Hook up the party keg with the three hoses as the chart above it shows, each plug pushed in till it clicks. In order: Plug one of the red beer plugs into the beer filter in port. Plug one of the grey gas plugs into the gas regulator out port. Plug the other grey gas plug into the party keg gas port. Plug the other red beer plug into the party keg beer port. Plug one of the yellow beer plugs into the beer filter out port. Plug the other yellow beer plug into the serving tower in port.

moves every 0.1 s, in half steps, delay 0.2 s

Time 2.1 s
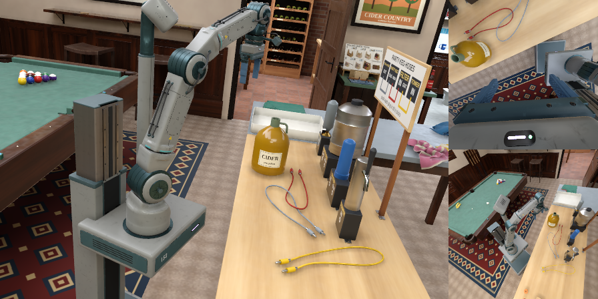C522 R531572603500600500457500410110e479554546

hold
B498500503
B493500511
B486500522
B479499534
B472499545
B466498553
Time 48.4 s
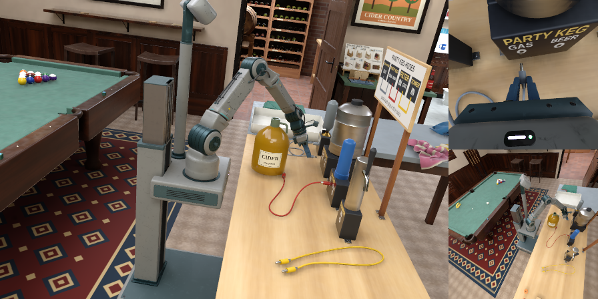C522 R630682701549587491481500402015e542575674

R526500490
R525498489
R523498493
R522500497
R521500499
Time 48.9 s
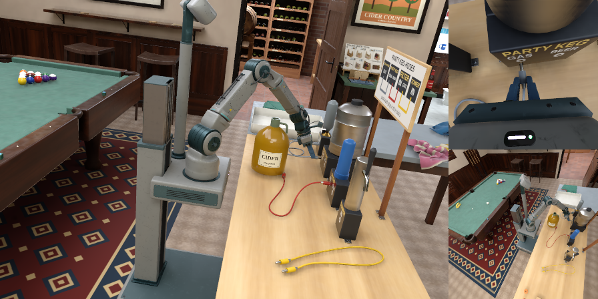C522 R636682699548587491481500402015e547576672

R522500497
R527498496501500498500
R533496496501500496500
R540494494501500492500
R547494492
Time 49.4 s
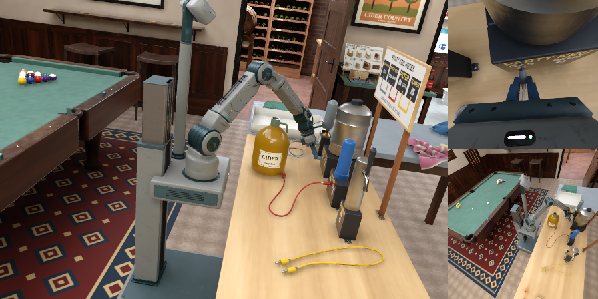C522 R639682699546588490481499402014e550578671

R540496494
R533496494
R522498497
R511500497502500494500
R501500498
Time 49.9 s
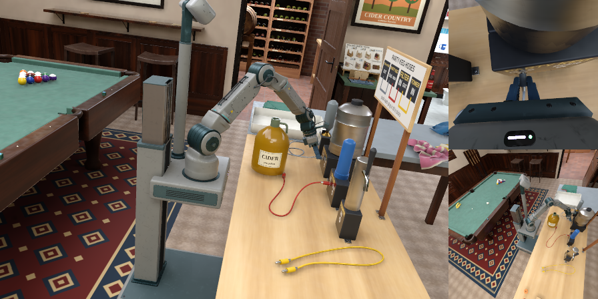C522 R642681698547588491482499402015e551579671

R494502498
R492502499500502500500
R492502499
hold
R492502499
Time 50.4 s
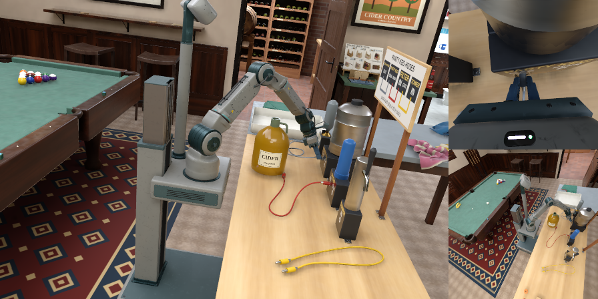C522 R642682698549587492482501402014e550578671

R494502500
R498500499497500501500
R506498500498500499500
R513498498
R517496499501500496500
R518496497
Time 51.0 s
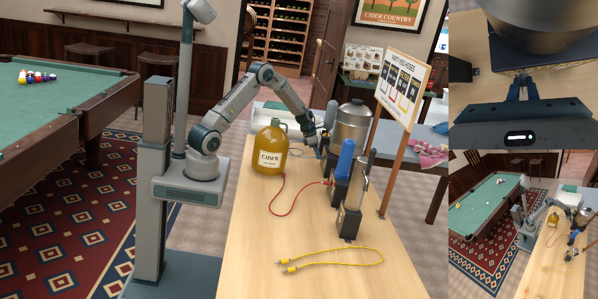C522 R642682698549587491482500402014e550579672

hold
R509500499501500496500
R500502500501500498500
hold
R500502500500502500500
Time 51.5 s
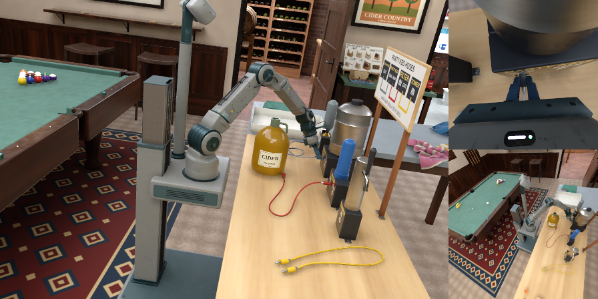C522 R642681698548587491482500402014e551579671

hold
hold
R500502500500500500513
hold
hold
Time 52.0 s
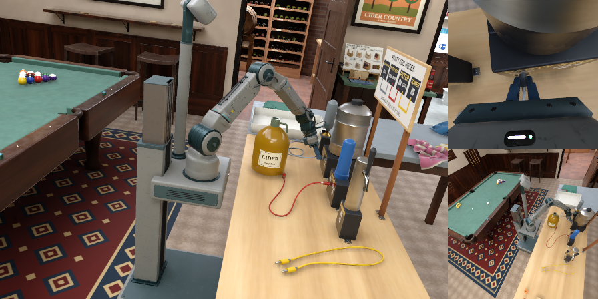C522 R642681698548587491482500402014e551579671

hold
R498498499
R496484501
R492466499
R485446495501496504503
R477434486503492509500
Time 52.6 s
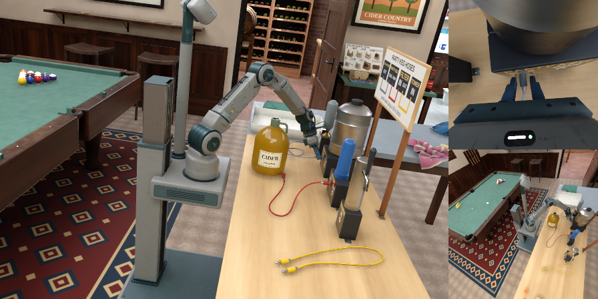C522 R642680698548587491482500402027e549577670

R468428469503482522500
R460426455502470532500
R457434444500458538500
R453446436498448539500
R453462430496442532500
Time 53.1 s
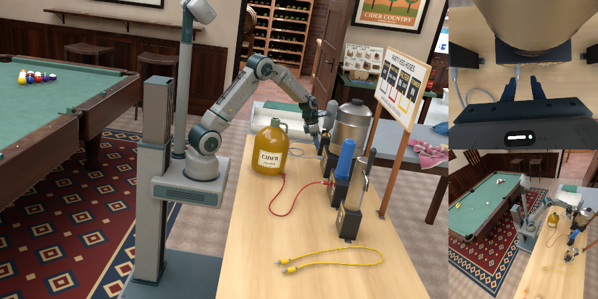C522 R634662691533594499499500400030e546566650

R457474425494438523500
R457488425496436511500
R459502426499434502500
R462512431504434493500
R464520438510436489500
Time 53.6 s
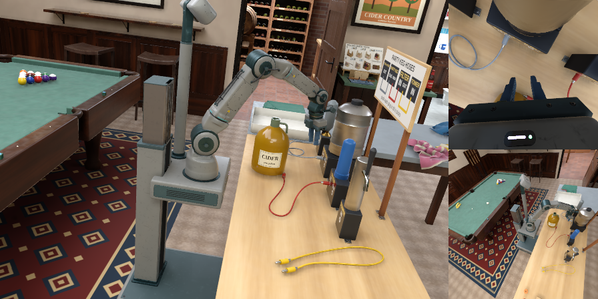C522 R622654672511599507552500415030e541561634

R465528446517442487500
R464534455521448488500
R468538464521452488500
R469542473523456488500
R471544480521460492500
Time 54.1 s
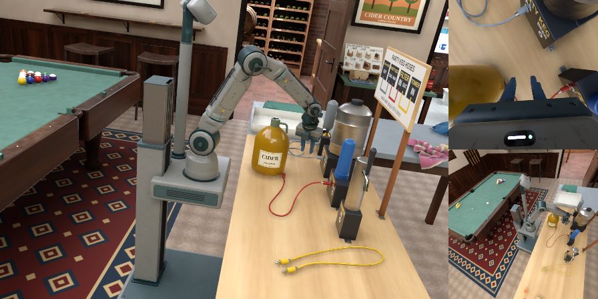C522 R612661658513595527588501453030e534558620

R471546484518466495500
R475546494516470497500
R475546498511474497500
R481542500509480499500
R482536503506484500500
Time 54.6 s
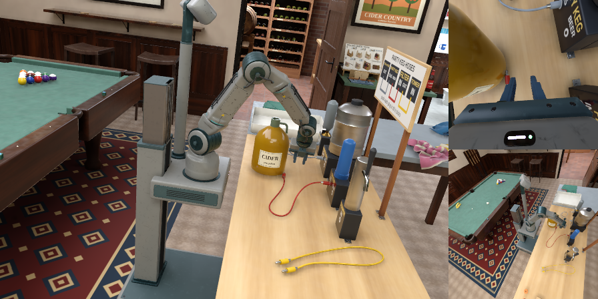C522 R605672654508589545598500482030e538562607

R487530502503488499500
R491524503500492500500
R495514503500496500500
hold
hold
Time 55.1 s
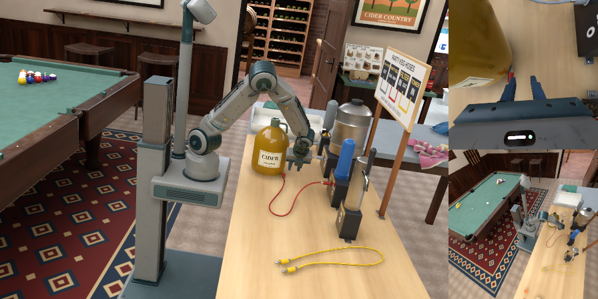C522 R601681655502587550600500496030e544568600

hold
hold
R487496487494502500503
R475492473489506501507
R464494461483508501500
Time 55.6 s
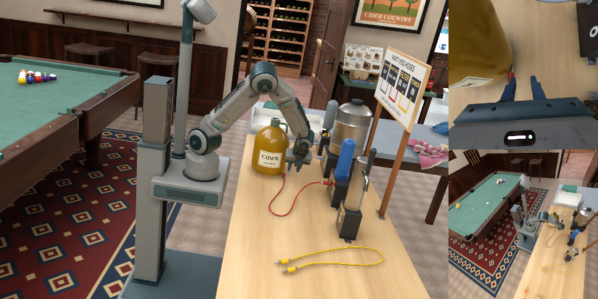C522 R600682654502587549600500496033e543567600

R462500456480510502500
R464502461482508503500
R472504470487508502500
R485504482
R494502494497500501503
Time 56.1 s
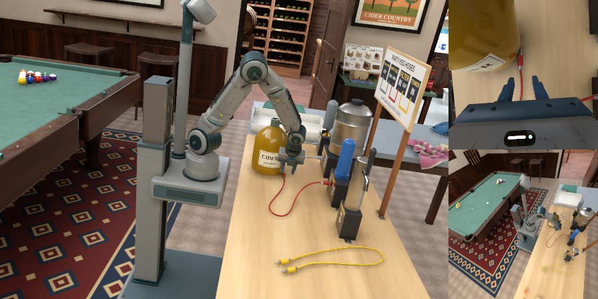C522 R591681644504593535599500488037e534560607

hold
hold
hold
hold
R500514500500504500500
R500528500500508500500
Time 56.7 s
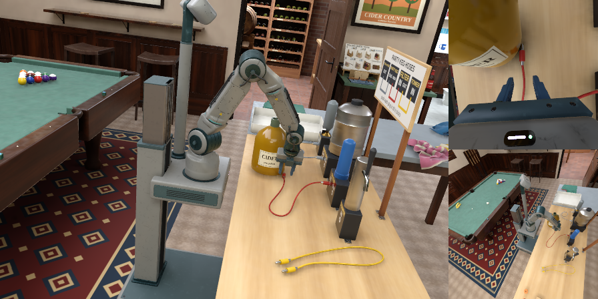C522 R590682643504594534599500488040e533560608

R500540500500510500500
R500544500500510500500
R499540502
R500528500
hold
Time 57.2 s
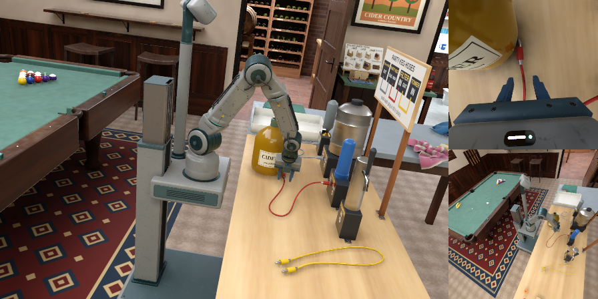C522 R590691644506594534598501481040e541564605

R500504500
hold
R500500500500500500460
hold
hold
hold
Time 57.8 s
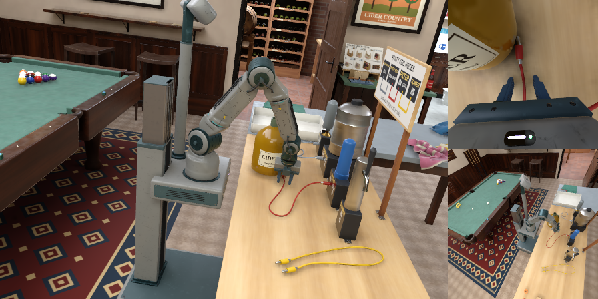C522 R591693643506594534598500481017e542565604

hold
hold
hold
hold
R509496499500506500500
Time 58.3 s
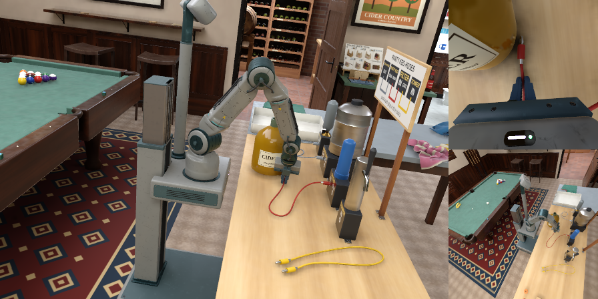C522 R590693643506594534598500481005e542565604

R518492497500512500500
R525492495500516500500
R528494497500518500500
R531496495500520500500
R531498495498520499500
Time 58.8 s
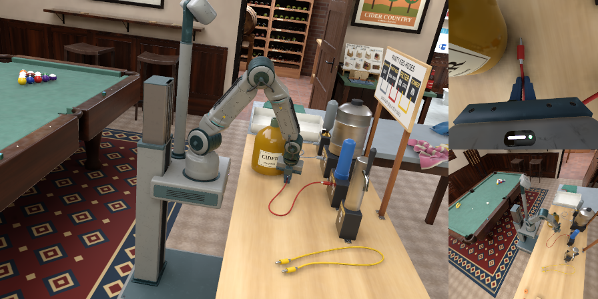C522 R595692643510594533595500470005e542565606

R529502495498520499500
R529504495501520498500
R525506494501516498500
R518506495500512500525
hold
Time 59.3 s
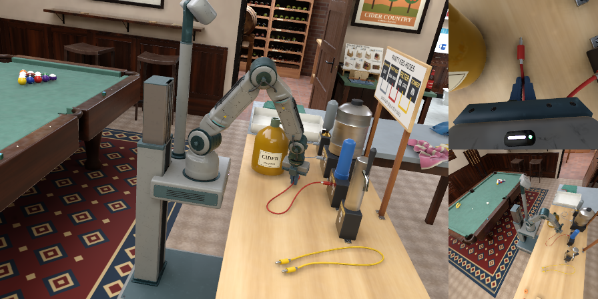C522 R603692641516594531589500454005e545566608

hold
hold
R500496500
R502484501
R501470503
